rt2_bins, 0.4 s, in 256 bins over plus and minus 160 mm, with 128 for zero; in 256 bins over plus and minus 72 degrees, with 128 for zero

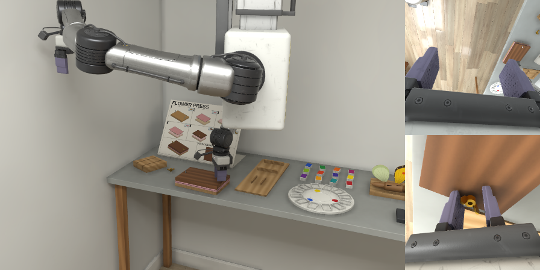R 129 -360 57, 0 0 -100, 34 -94 0, 31. L 596 -18 560, 4 -6 -100, -27 -96 5, 94. Base. Camera -1 1304 774, 12 -95 -30, -99 -13 1

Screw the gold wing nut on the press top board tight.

0 128 129 128 128 128 38 210 128 128 128 128 128 128 0 128 128 128
